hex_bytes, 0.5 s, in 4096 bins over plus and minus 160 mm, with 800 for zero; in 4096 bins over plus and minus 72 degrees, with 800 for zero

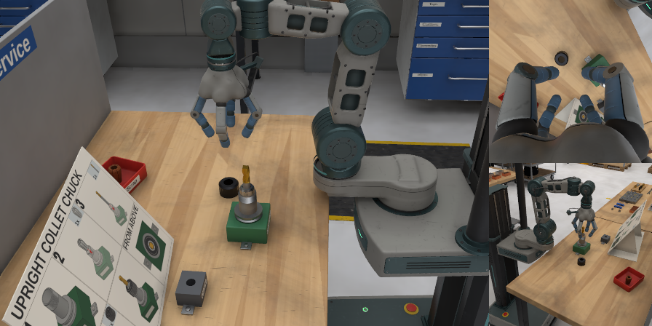R -70 630 1015, 0 100 0, -12 0 -99, 62, tips 0 -41 158, 40 0 157, 0 40 157, -40 0 157. Base. Camera 834, -3 58 81, 100 5 0

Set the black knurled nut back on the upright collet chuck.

7646B4BA58057F65E79C1800800800800800800800800800800800800800800800
